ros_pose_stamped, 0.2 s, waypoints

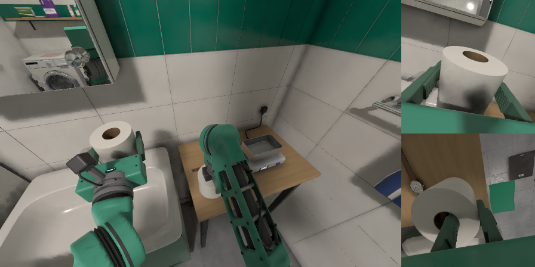R 522 -56 920, 2 -4 -100, -94 -34 -1, 34. L 537 218 1141, 93 37 0, 37 -93 0, 91. Base. Head 0 42. Camera 284 0 1397, 74 0 -67, 0 -100 0
right_pose: {position: {x: 0.5218, y: -0.0559, z: 0.9204}, orientation: {x: 0.817, y: -0.576, z: 0.021, w: 0.010}}
right_gripper: {position: 0.0341}
left_pose: {position: {x: 0.5373, y: 0.2183, z: 1.1409}, orientation: {x: -0.696, y: -0.132, z: -0.693, w: 0.134}}
left_gripper: {position: 0.0906}
base: {forward: 0.0000, left: 0.0000, turn_left: 0.000}
head: {pan: 0.001, tilt: 0.735}

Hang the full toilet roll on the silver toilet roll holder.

right_pose: {position: {x: 0.4939, y: -0.1234, z: 0.9342}, orientation: {x: 0.803, y: -0.572, z: 0.146, w: 0.088}}
right_gripper: {position: 0.0266}
left_pose: {position: {x: 0.5373, y: 0.2185, z: 1.1401}, orientation: {x: -0.696, y: -0.135, z: -0.693, w: 0.131}}
left_gripper: {position: 0.0868}
base: {forward: 0.0002, left: -0.0001, turn_left: -0.001}
head: {pan: 0.003, tilt: 0.735}
